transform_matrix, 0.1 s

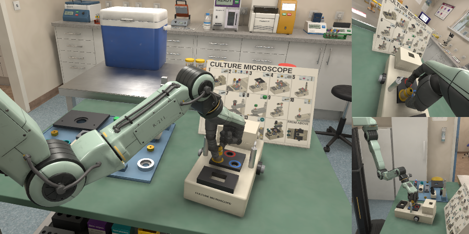R 443 -512 118, -1 -1 -100, 58 -82 0, 13, tips 10 33 149, 30 76 150, 8 54 84, -14 50 74. Camera -233 -367 561, 89 -2 -45, -1 -100 3
matrix: 0.816 0.577 -0.006 0.443 0.577 -0.816 -0.006 -0.512 -0.009 0.002 -1.000 0.118; gripper: 0.013; thumb: 0.010 0.033 0.149; index: 0.030 0.076 0.150; middle: 0.008 0.054 0.084; ring: -0.014 0.050 0.074

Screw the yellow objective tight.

matrix: 0.817 0.577 -0.006 0.442 0.577 -0.817 -0.006 -0.513 -0.009 0.002 -1.000 0.118; gripper: 0.001; thumb: 0.003 0.042 0.149; index: 0.038 0.068 0.150
